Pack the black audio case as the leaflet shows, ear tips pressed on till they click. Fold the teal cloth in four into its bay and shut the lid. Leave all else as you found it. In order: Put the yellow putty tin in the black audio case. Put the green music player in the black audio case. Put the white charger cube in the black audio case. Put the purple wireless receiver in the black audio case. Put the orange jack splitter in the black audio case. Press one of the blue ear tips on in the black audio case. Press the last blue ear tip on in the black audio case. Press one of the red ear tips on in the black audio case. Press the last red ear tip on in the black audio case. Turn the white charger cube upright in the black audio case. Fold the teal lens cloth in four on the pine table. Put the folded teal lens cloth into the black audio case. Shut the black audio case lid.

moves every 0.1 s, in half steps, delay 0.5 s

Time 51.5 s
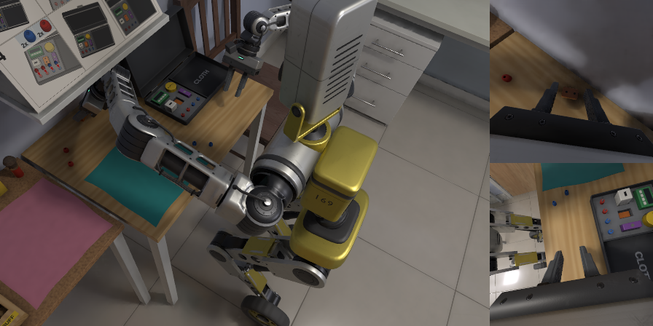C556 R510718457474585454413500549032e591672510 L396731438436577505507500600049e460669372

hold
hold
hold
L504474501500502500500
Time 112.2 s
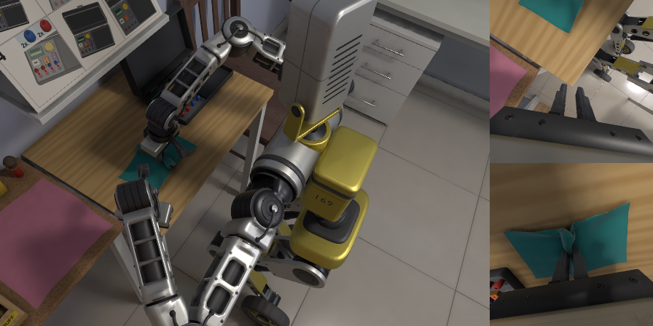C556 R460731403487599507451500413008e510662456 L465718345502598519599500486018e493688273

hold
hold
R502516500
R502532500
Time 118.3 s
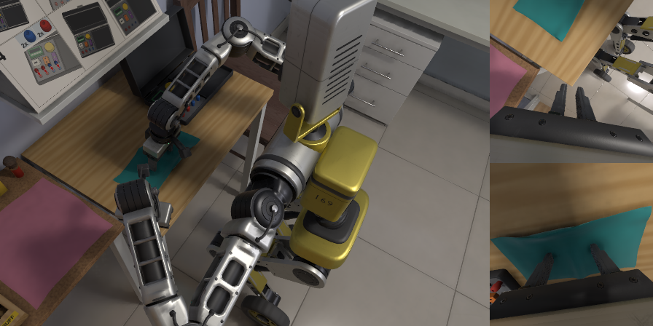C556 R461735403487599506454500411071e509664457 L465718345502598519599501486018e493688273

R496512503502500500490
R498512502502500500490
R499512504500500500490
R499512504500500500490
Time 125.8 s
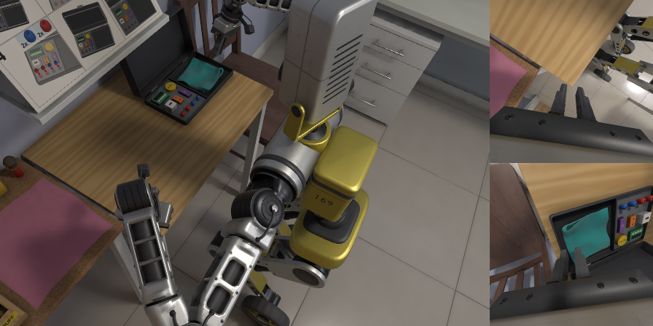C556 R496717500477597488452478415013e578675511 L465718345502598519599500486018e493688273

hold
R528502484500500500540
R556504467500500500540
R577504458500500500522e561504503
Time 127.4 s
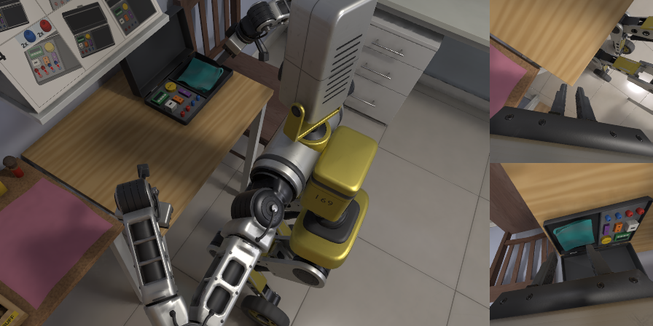C556 R497701483451582528451500413055e579670511 L465718345502598519599500486018e493688273

R402468519522498539500
R411486527516498526500
R422502534508500513500
R434510534503500506500
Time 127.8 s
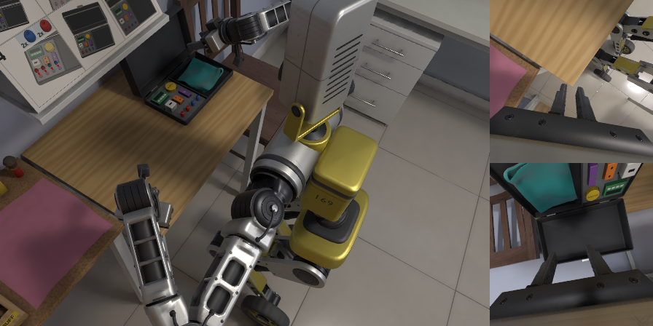C556 R474690485426551543450501413055e567668509 L465718345502598519599501486018e493688273

R450512530
R472510518
R491504507
hold
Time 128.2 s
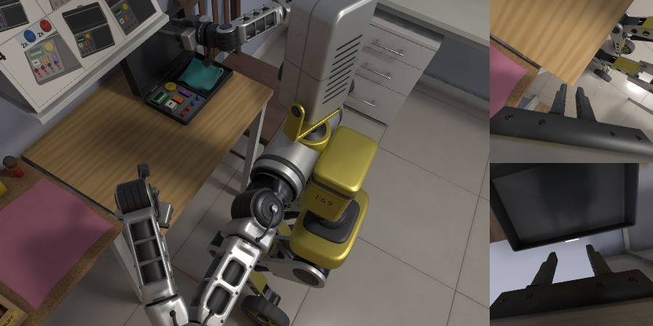C556 R454685490416526548451500413055e556671507 L465718345502598519599501486018e493688273

R500500502
R498502502
R489508510
R478512515500502500500
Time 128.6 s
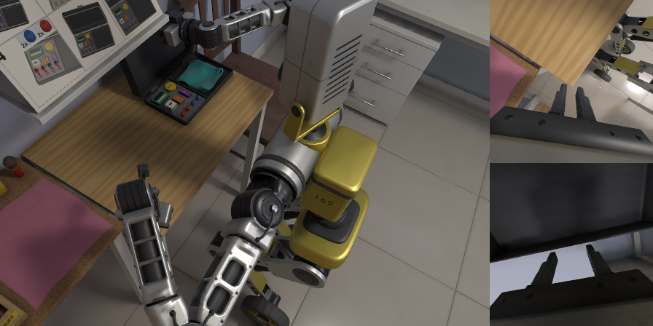C556 R445687494416524548451500413055e552673506 L465718345502598519599501486018e493688273

R478516515
R483516511
R491510507
hold
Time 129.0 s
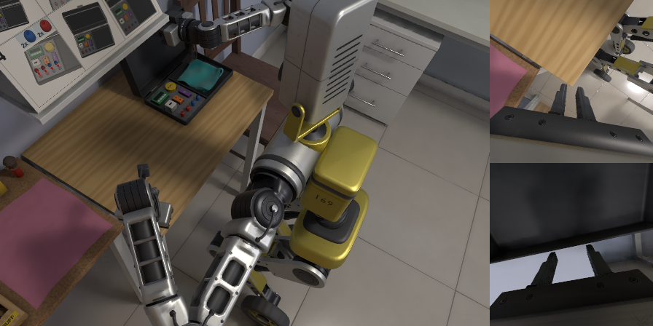C556 R444687495416524548451500413055e552673506 L465718345502598519599500486018e493688273

hold
R502500500500500500482
hold
hold
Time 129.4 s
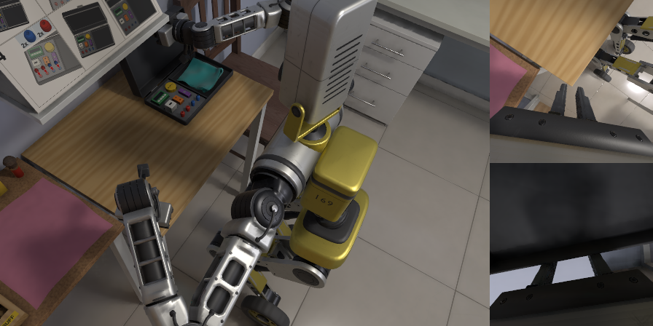C556 R440690498416524548450500413055e550675506 L465718345502598519599500486018e493688273

hold
R500500500500500500497
hold
hold
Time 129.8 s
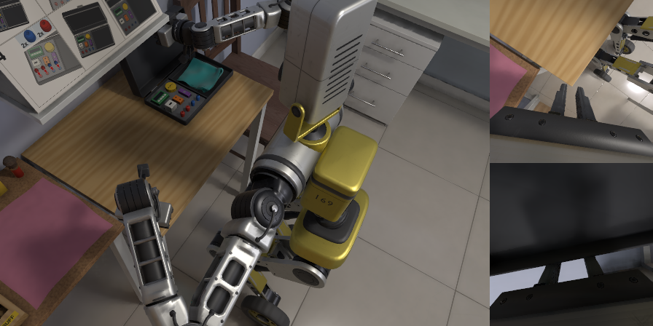C556 R440690498416524548450500413040e550675506 L465718345502598519599500486018e493688273

R508496497500500498500
R519492491497500494500
R530486483494500489500
R541484478492500485500
R550484472491498483500
R556488467489498481500
R560494467489500479500e522472501
R559500465489500479500e522474501
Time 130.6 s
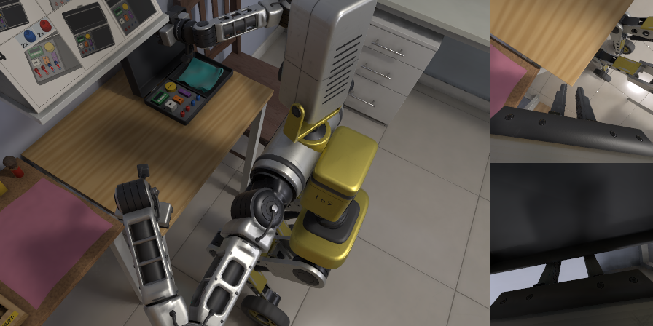C556 R444689496417529548450500414040e551673506 L465718345502598519599500486018e493688273

R559508465489500479500e520480501
R559514465489500479507
R557520465489498479500
R556526467489498479500
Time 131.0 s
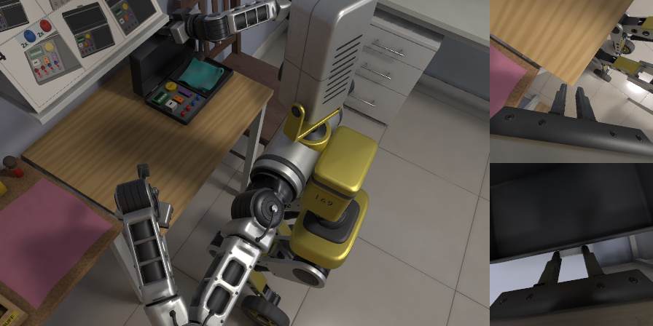C556 R456686489422543545450500414040e557667507 L465718345502598519599500486018e493688273

R554530470487500480500
R552536470487502480500
R548538473487500480500
R546544473487500480500
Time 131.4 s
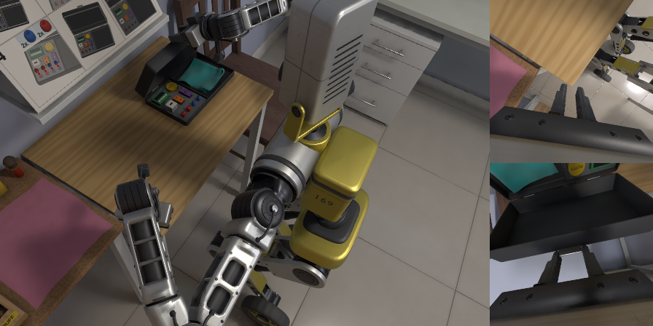C556 R469688481429558541450500413040e561664507 L465718345502598519599500486018e493688273

R543548475487500480500
R541552478487500480500
R537558480487500480500
R532560483489500479500
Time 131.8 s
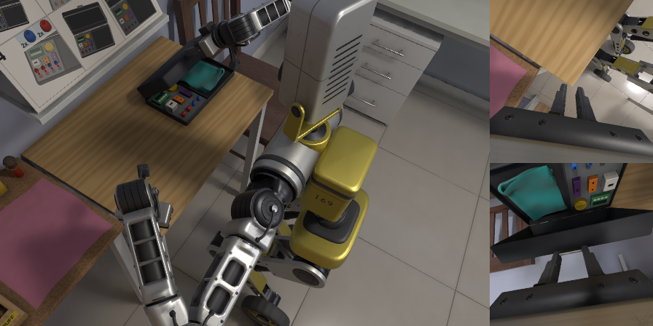C556 R480695475439571536450501413040e563664508 L465718345502598519599500486018e493688273

R526560484489500481500e496514503
R522556487489500483500e498512502
R519544489492500487500
R515536492494500489500
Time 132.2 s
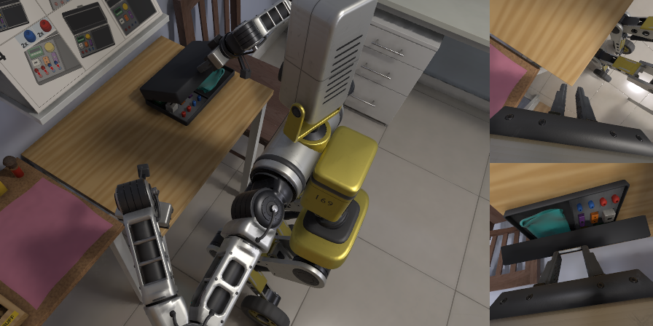C556 R490706469451582529450500413040e564667508 L465718345502598519599500486018e493688273

R511528494497498490500
R507518495497498494500
R505518495
R506516497
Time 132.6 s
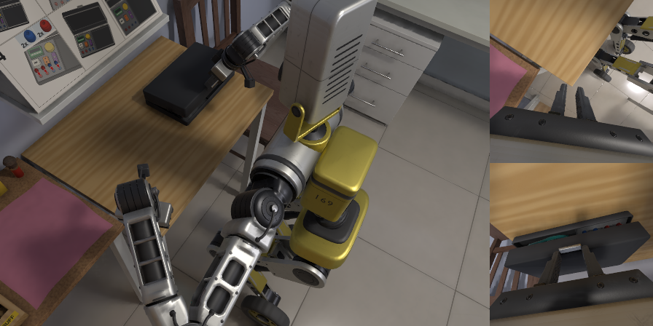C556 R495718466461589523450500414040e563670509 L465718345502598519599500486018e493688273

R504516497
hold
R504516497497500494516
hold
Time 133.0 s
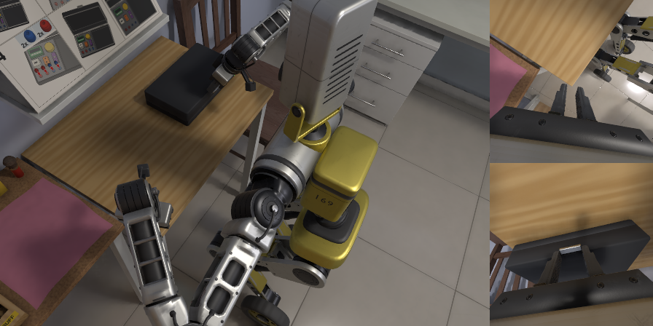C556 R496720466463590522450500413040e563671509 L465718345502598519599501486018e493688273

hold
hold
R503510504
R510492499
R517470493497500496500
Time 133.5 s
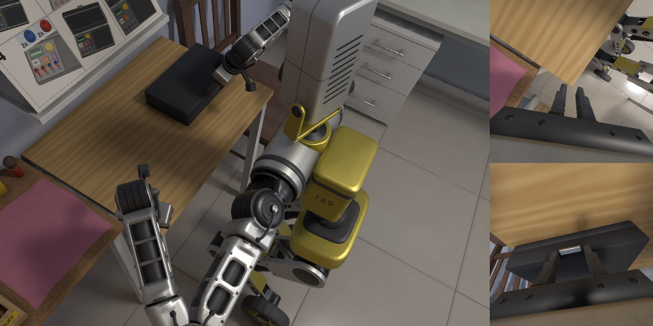C556 R496721465464591521450500413055e563671509 L465718345502598519599500486018e493688273

R520442487497500494500
R522430487497500490500
R519436489497500492500
R515450492497500494500
R509474495497500496500
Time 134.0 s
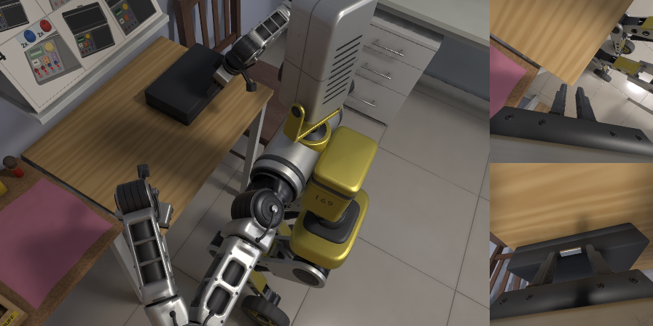C556 R498719465465591520450500414056e564670509 L465718345502598519599500486018e493688273

R502492498
hold
hold
hold
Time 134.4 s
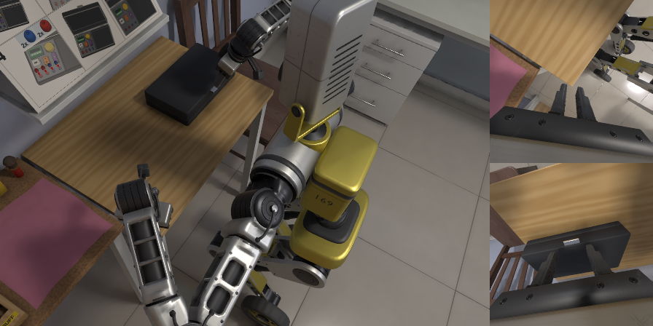C556 R502706462469593518450500413056e564664508 L465718345502598519599500486018e493688273

hold
hold
hold
hold
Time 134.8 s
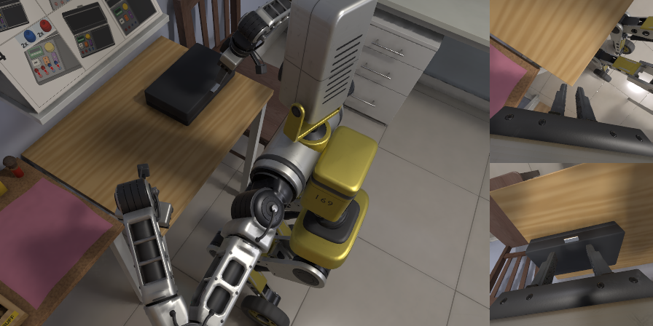C556 R503704462470594517450500413056e564663508 L465718345502598519599500486018e493688273

hold
hold
hold
hold
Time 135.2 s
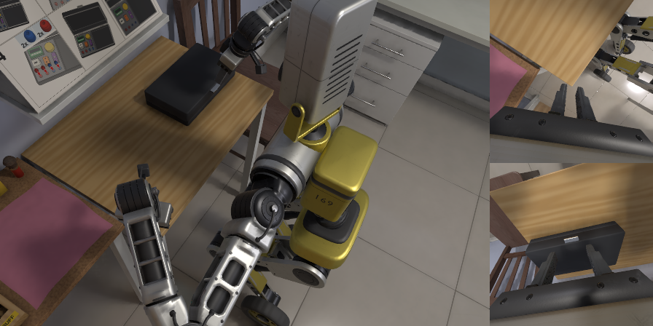C556 R503704462470594517450500413056e564663508 L465718345502598519599500486018e493688273

hold
hold
hold
hold
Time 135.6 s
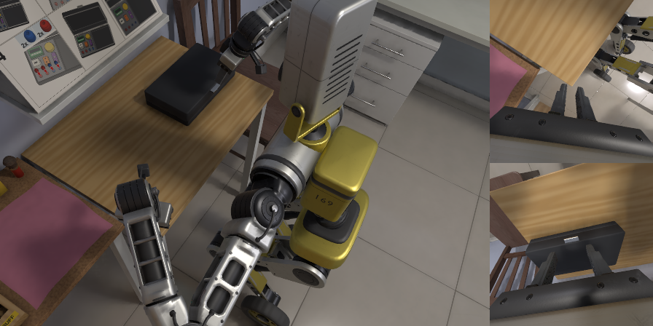C556 R503704462470594517450500413056e564663508 L465718345502598519599500486018e493688273

done
